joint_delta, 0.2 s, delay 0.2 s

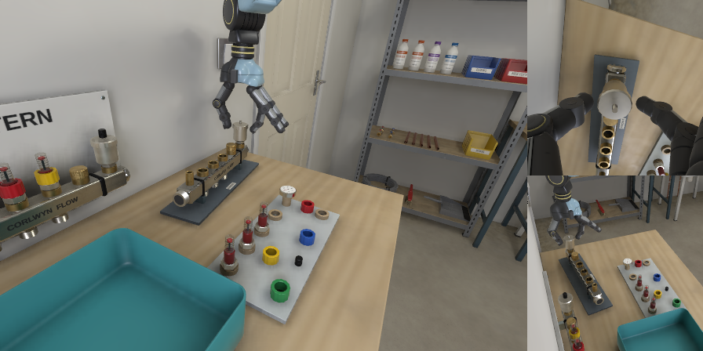R joints 8 58 -14 64 13 60 137, 891 -220 141, 0 0 -100, -94 -35 0, 57, tips 0 -41 176, 30 123 159, 0 39 179, -30 125 157. Torso joints 622. Camera 383 385 378, 50 -74 -45, -80 -59 7

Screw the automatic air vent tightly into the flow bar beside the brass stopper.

R550490599503403491116501t500500500i500503497m500501500r500500500
